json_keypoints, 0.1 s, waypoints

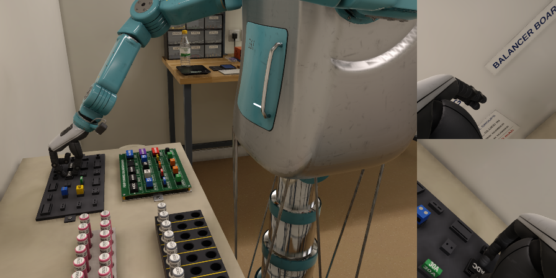R 556 -249 23, 0 0 -100, 100 -1 0, 5, tips 15 32 125, 16 60 126, 6 44 71. L 516 -36 506, 0 0 -100, -100 0 0, 96, tips 15 12 123, 21 -106 124, 4 -106 125. Base. Camera 397 654 476, -23 -89 -39, -97 25 0
{"right": {"points": [555.7, -249.2, 143.2, 543.2, -248.7, 23.2, 568.2, -248.9, 23.2], "thumb": [15.2, 32.1, 124.6], "index": [15.8, 60.3, 125.5], "middle": [6.0, 43.9, 71.4]}, "left": {"points": [515.3, -36.0, 626.4, 457.8, -36.2, 506.2, 573.8, -36.1, 506.6], "thumb": [15.2, 12.0, 123.1], "index": [21.2, -105.7, 124.2], "middle": [4.1, -106.2, 125.3]}, "base": [0.0, 0.0, 0.000]}

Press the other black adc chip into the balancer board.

{"right": {"points": [554.9, -249.5, 141.7, 544.8, -249.0, 21.7, 564.8, -249.1, 21.7], "thumb": [16.0, 40.3, 122.4], "index": [16.6, 55.2, 124.1], "middle": [6.0, 43.8, 69.1]}, "left": {"points": [516.1, -35.9, 626.8, 458.1, -36.0, 506.8, 574.1, -35.9, 506.8]}}
